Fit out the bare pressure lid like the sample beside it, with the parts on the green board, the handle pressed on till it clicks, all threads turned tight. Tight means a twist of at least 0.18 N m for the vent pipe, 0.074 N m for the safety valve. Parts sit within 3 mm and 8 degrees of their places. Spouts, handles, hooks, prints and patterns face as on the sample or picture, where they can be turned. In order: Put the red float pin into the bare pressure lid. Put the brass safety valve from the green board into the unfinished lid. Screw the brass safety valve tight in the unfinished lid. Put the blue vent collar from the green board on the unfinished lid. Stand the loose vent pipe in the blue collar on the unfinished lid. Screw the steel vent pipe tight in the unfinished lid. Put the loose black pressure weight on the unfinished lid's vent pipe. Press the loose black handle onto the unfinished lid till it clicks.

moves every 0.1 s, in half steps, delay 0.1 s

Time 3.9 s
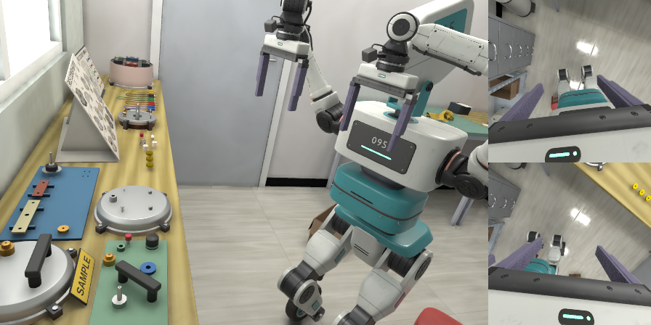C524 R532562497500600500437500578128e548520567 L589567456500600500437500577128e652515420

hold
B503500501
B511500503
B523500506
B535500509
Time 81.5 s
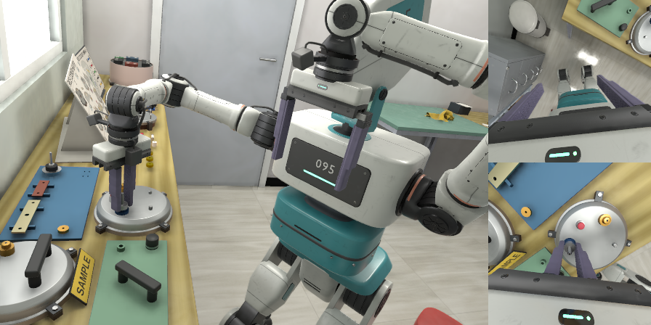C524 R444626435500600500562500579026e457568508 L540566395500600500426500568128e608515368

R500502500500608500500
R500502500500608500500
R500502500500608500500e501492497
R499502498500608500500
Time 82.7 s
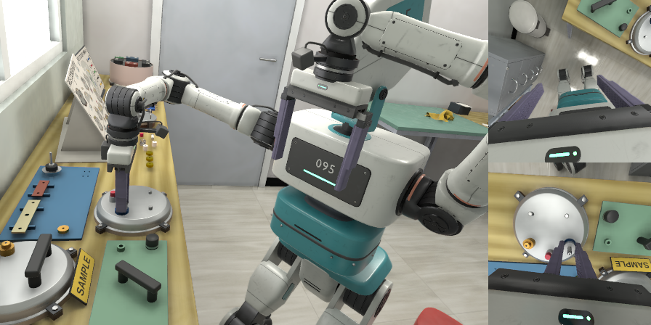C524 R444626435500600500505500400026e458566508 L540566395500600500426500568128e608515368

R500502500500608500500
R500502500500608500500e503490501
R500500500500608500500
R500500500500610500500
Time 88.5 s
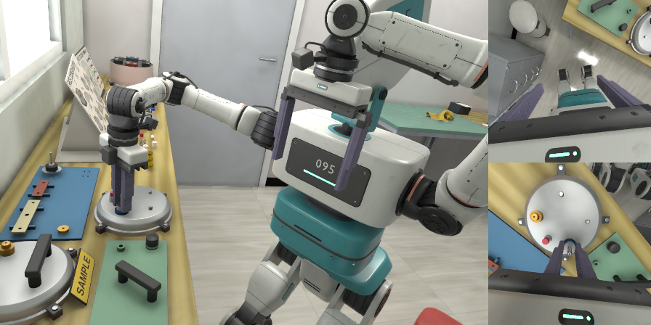C524 R444626435500600500569500427026e457567509 L540567395500600500426500568128e608515368

R500502500500608500500e502490499
R500500500500608500500
R500500500500608500500
R500500500500608500500
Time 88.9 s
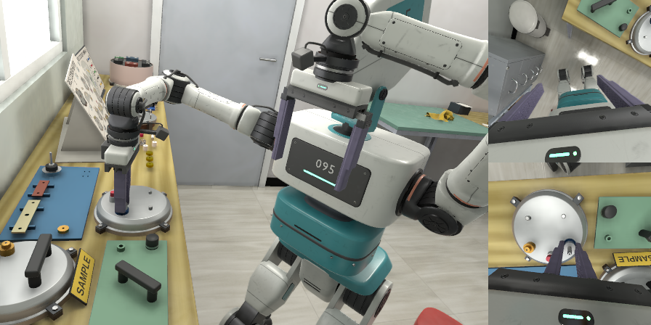C524 R444626435500600500495500400026e458566509 L540567395500600500426500568128e608515368

R500500500500608500500
R500500500500608500500
R500500500500608500500e502490499
R500500500500608500500
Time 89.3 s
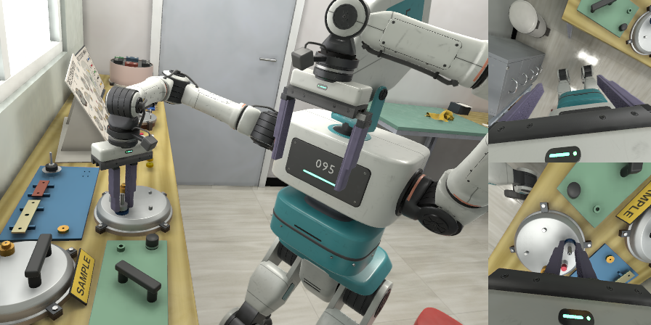C524 R444627435500600500424500435026e458566509 L540566395500600500426500568128e608515368

R500500500500602500510
R500500500500564500508
hold
R500500500500504500500
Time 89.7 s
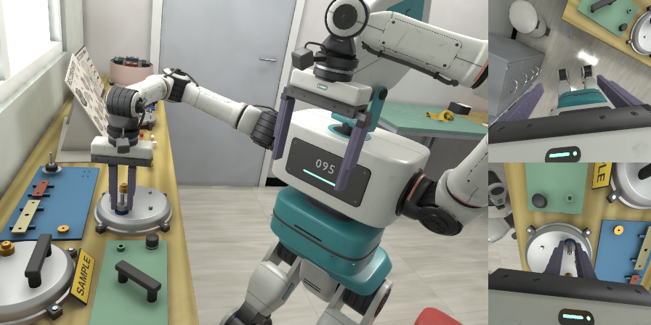C524 R444627435500600500401500488026e458564509 L540567395500600500426500568128e608515368

hold
hold
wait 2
R500500500500454500500
R500500500500410500500
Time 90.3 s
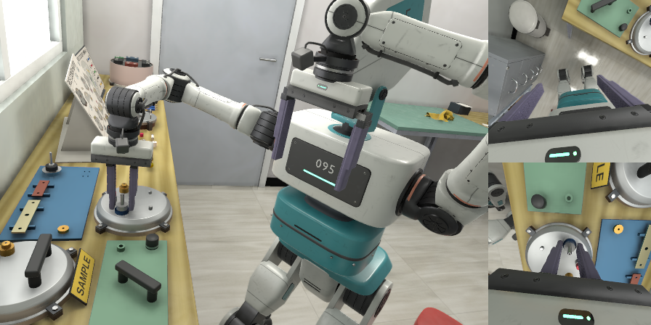C524 R444627435500600500401500488034e458564509 L540567395500600500426500568128e608515368

R500500500500394500500e500500500
R499500498500394500500
R499500498500392500500
R500500500500392500500
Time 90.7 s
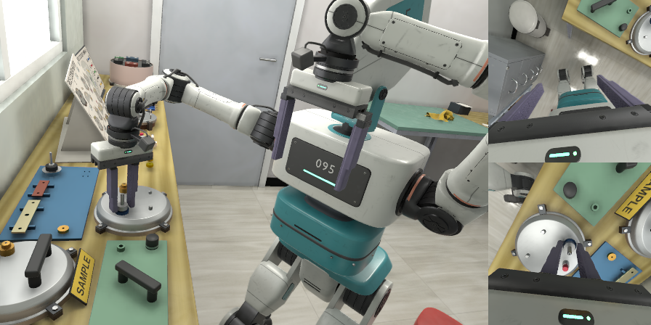C524 R444626435500600500434500425034e458565508 L540566395500600500426500568128e608515368

R500500500500392500500
R500500500500392500500e501500502
R500500500500394500500
R500500500500394500500
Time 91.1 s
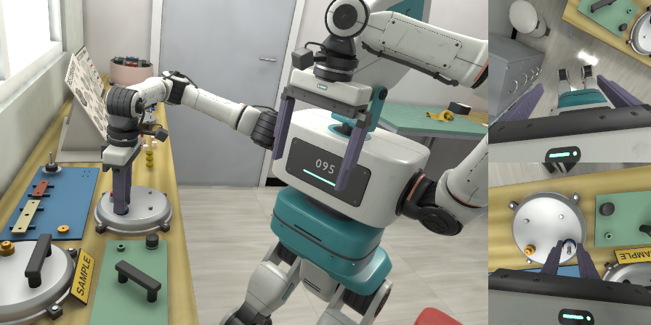C524 R444627435500600500508500400034e457566508 L540567395500600500426500568128e608515368

R498500501500392500500
R499500503500392500500e501498502
R500500500499394498500
R502500499499394498500
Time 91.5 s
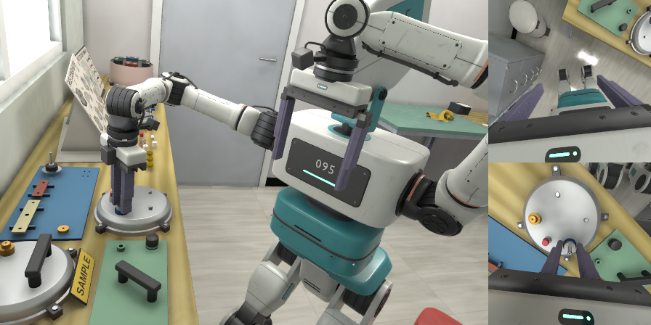C524 R444627435500600500577500437034e457567508 L540566395500600500426500568128e608515368

R500502500500392500500
R500500500500392500500
R500500500500392500500
R500500500500392500500e501498502
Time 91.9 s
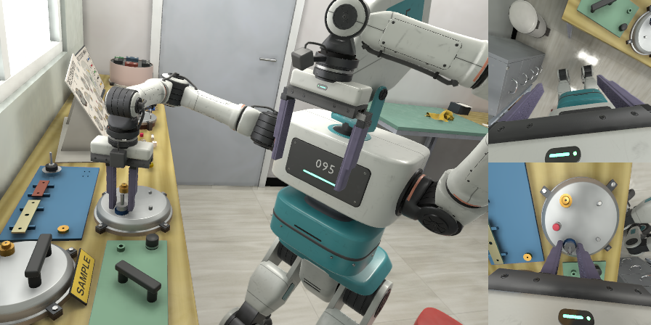C524 R444627435500600500599500512034e457568508 L540567395500600500426500568128e608515368

R500500500500394500500
R500498500500394500500
R500500500500392500500
R500500500500392500500
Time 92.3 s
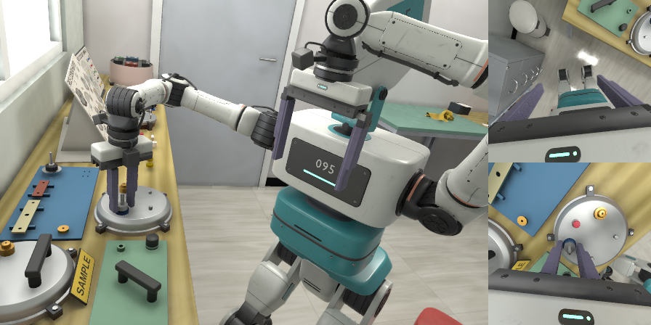C524 R444627435500600500561500579034e457568508 L540567395500600500426500568128e608515368

R500500500500394500500e500498500
R500500500500394500500
R500500500500392500500
R500502500500398500489
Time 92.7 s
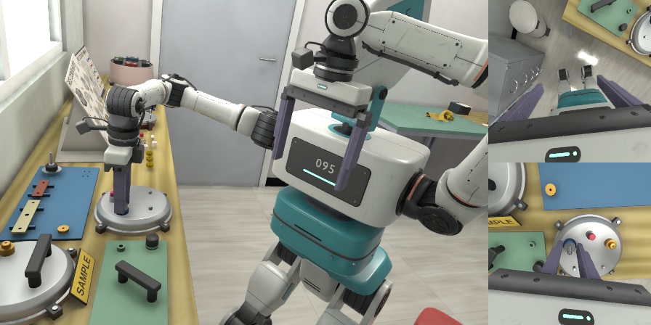C524 R444626435500600500485500599034e457569508 L540566395500600500426500568128e608514368

R500500500500432500500
R500500500500478500500
R500500500500536500500
R500500500500584500495e501490497
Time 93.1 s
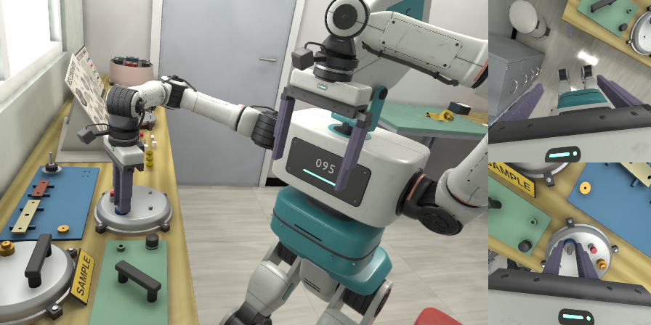C524 R444627435500600500440500580026e457570508 L540567395500600500426500568128e608515368

R500500500500604500500
R500500500500608500500
R500500500500608500500
R500500500500608500500
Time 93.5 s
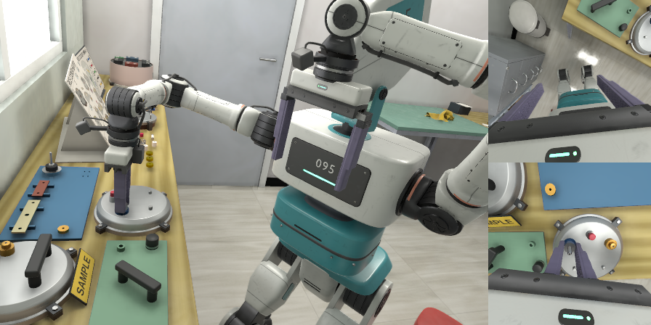C524 R444627435500600500506500600025e457569509 L540567395500600500426500568128e608515368

R500500500500608500500e501490497
R500500500500608500500
R500500500500608500500
R500500500500608500500
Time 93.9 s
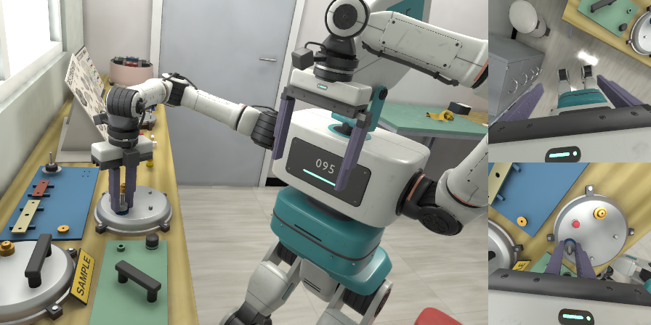C524 R444627435500600500576500565025e457568509 L540566395500600500426500568128e608515368

R500500500500608500500
R500500500500608500500
R500500500500608500500e502490499
R500500500500608500500
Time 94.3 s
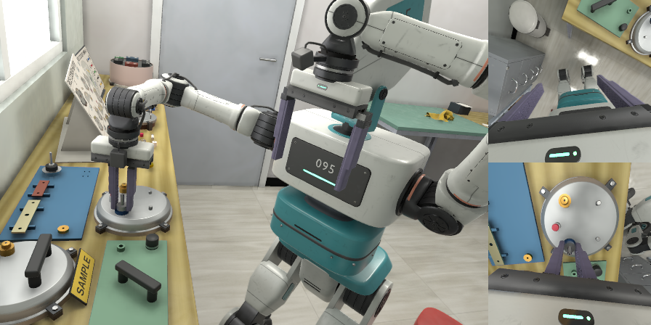C524 R444627435500600500599500490025e457568508 L540567395500600500426500568128e608515368

R500500500500608500500
R500500500500608500500
R500500500500608500500
R500500500500608500500e501496502
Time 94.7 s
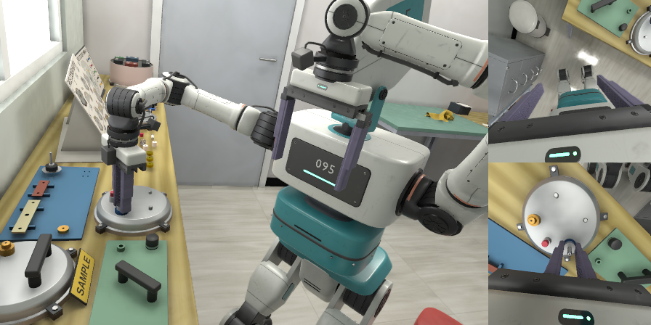C524 R444627435500600500561500421025e457567508 L540567395500600500426500568128e608515368

R500500500500608500500
R500500500500608500500
R500500500500608500500e503492501
R500500500500608500500
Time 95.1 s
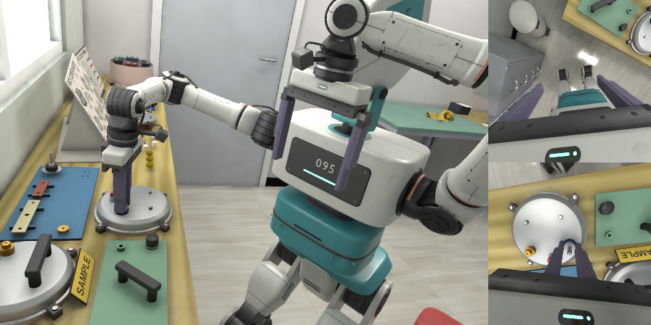C524 R444627435500600500485500401025e457566508 L540567395500600500426500568128e608514368

R500500500500608500500
R500500500500608500500
R500500500500608500500
R500500500500602500510e502490499
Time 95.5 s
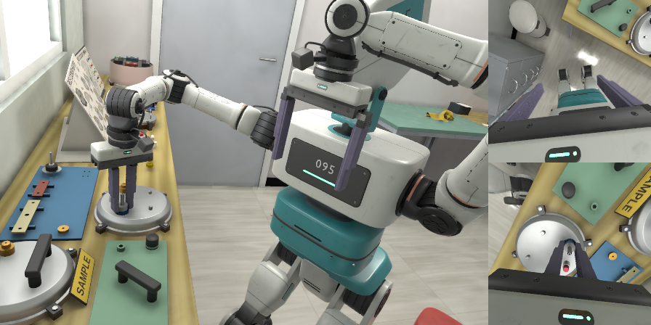C524 R444627435500600500418500442025e458565509 L540566395500600500426500568128e608515368

R500500500500564500508
hold
R500500500500504500500
hold
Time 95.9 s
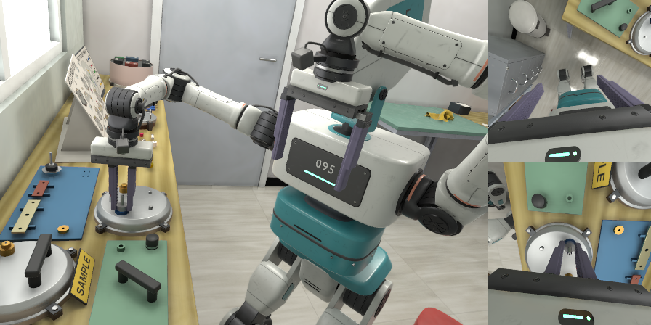C524 R444627435500600500401500487025e458564509 L540567395500600500426500568128e608515368

hold
hold
hold
hold
